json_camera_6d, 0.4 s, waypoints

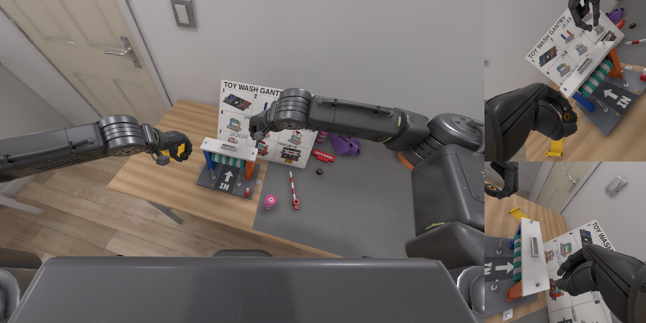R 49 -76 533, 1 55 83, -50 -72 48, 4, tips 13 31 104, 20 48 105, 5 47 105, -8 34 55, -18 32 50. L -190 -21 524, 0 56 83, -46 74 -49, 19, tips 13 -22 104, 20 -54 105, 5 -54 105, -9 -36 47, -19 -35 43. Base. Head 0 56. Camera 625, 0 -55 -83
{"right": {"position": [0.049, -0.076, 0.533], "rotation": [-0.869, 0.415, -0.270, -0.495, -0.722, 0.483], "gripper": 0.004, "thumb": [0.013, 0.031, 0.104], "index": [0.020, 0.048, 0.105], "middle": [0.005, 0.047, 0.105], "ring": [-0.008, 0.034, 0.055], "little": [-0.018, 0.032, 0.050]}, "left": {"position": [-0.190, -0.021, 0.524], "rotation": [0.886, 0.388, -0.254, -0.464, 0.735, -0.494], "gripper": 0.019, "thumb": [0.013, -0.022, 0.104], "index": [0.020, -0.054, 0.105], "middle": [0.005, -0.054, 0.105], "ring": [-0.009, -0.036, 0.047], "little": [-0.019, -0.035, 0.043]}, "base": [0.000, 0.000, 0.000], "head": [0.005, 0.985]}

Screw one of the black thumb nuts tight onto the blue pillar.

{"right": {"position": [-0.001, -0.052, 0.561], "rotation": [-0.874, 0.403, -0.271, -0.486, -0.728, 0.483], "gripper": 0.004, "thumb": [0.013, 0.031, 0.104], "index": [0.020, 0.047, 0.105], "middle": [0.005, 0.047, 0.105], "ring": [-0.009, 0.034, 0.056], "little": [-0.018, 0.032, 0.050]}, "left": {"position": [-0.139, -0.090, 0.563], "rotation": [0.956, 0.247, -0.160, -0.294, 0.797, -0.527], "gripper": 0.005, "thumb": [0.014, -0.034, 0.101], "index": [0.019, -0.048, 0.103], "middle": [0.005, -0.048, 0.102], "ring": [-0.009, -0.036, 0.047], "little": [-0.018, -0.035, 0.042]}, "base": [0.000, 0.000, 0.000], "head": [0.006, 0.985]}
